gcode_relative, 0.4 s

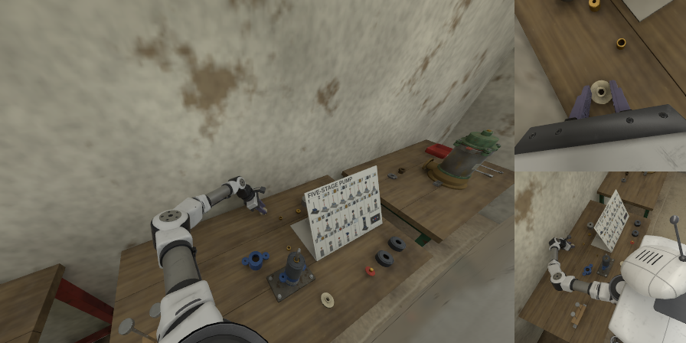R 766 -330 26, -20 -53 -82, -94 35 0, 34. Base. Camera 247 -38 735, 71 -35 -61, -44 -90 0

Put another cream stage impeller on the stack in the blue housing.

G91 G1 X0.0 Y0.0 Z0.0 A0.0 B0.0 C0.0 S0.0
